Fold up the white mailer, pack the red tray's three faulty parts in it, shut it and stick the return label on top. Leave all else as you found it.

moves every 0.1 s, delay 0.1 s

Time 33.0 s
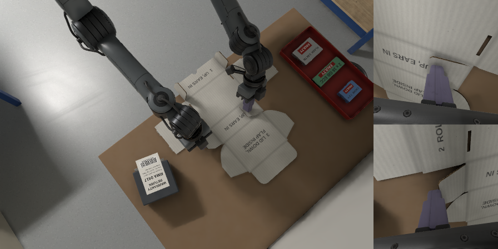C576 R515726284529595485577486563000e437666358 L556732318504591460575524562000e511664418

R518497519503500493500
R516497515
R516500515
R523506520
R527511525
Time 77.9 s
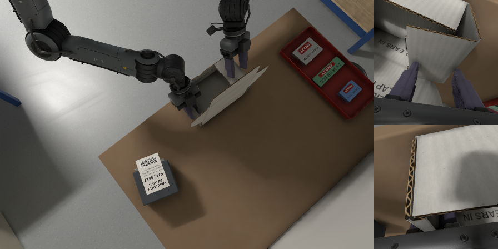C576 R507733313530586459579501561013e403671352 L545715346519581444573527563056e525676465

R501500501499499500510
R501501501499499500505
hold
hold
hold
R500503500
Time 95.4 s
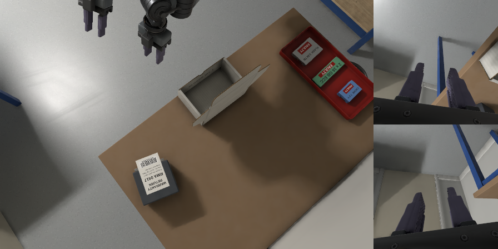C576 R422705378475581447590500457040e399670489 L473709357487597478580497440040e538679433

hold
Le508500496
hold
L503500500500500500540e507500497
L511500502500500500540
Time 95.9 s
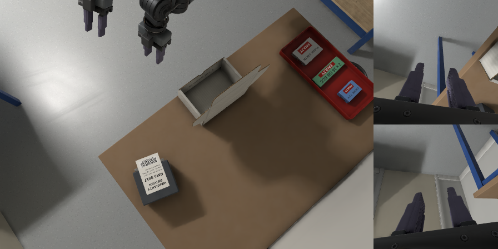C576 R422705378475581447590500457040e399670489 L473709357487597478579497439040e542679432

L523501504501501499540
L538503506502501499540
L548503508502502499540
L553503509502502498527
L554503509502502498500
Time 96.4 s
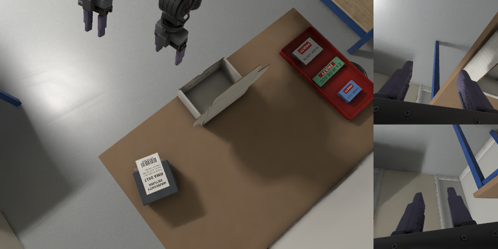C576 R422705378475581447590500457040e399670489 L488710360487597481578498438081e547680441

L554503509502502498500
L553504509502501498500
L554504509502501497500
L554503509502502497500
L554503508502502498500
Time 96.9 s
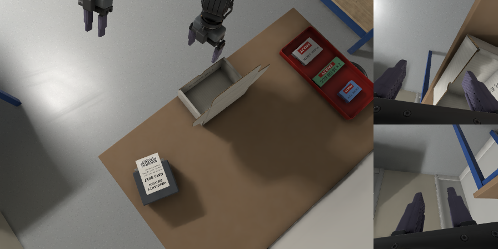C576 R422705378475581447590500457040e399670489 L518712365490598485576498435094e548679458

L553503508502502498500e488497511
L553503509503502498500e493498506
L554503508502501498500e498499502
L554503507502501498500e503501498
L554503508502502498500e504502494
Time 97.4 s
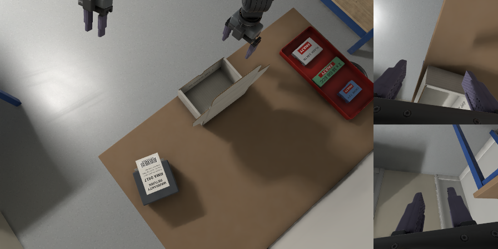C576 R422705378475581447590500457040e399670489 L548713370492599489573498432094e542678464

L554503508502502498500e502502491
L553503508502502498500e501502487
L553503507502502498500e504503484
L554503507502501497500e508503482
L554502508503501497500
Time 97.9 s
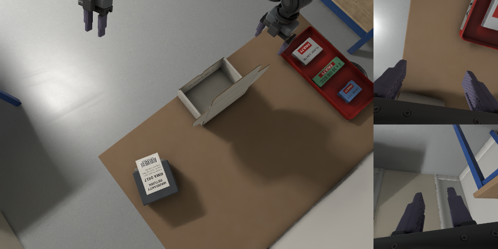C576 R422705378475581447590500457040e399670489 L578715375495600493571499429094e542679458

L554502508503502498500
L554503508502502498500
L553503508502502498500
L552503508502502498500
L546502507502501498500
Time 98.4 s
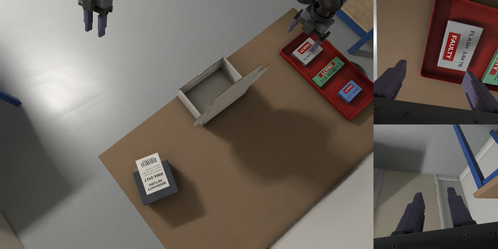C576 R422705378475581447590500457040e399670489 L607717380498600498568500427094e550680447

L533501505
L520501503
L508501501500501499500
hold
hold
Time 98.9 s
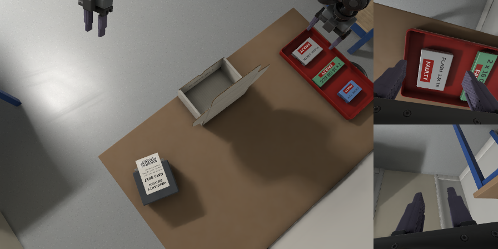C576 R422705378475581447590500457040e399670489 L623717382499600500567500426094e557680441

L496506497500500500493
L491514492
L486523489
L485529487
L489528491
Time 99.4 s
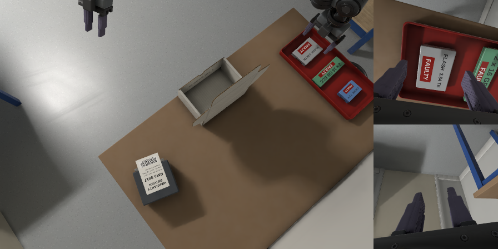C576 R422705378475581447590500457040e399670489 L620723379500600500567500425087e556680442

L495523495
L499516498
L500510500
hold
L500501500
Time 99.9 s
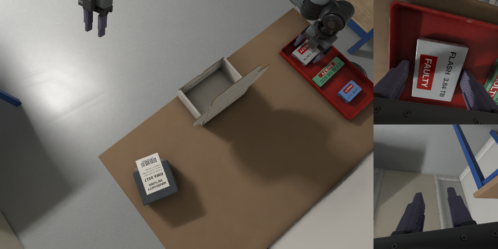C576 R422705378475581447590500457040e399670489 L617734376500600500567500426087e554680441

hold
hold
L500500500500500500494
hold
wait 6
L500500500500500500494
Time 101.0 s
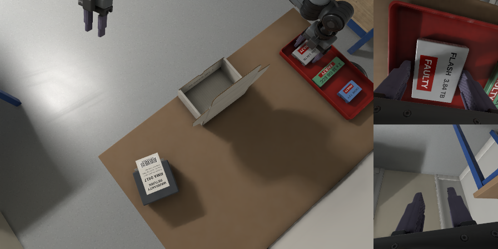C576 R422705378475581447590500457040e399670489 L617735376500600500567500426081e554680441

hold
L500500500500500500494
hold
L500500500500500500494
hold
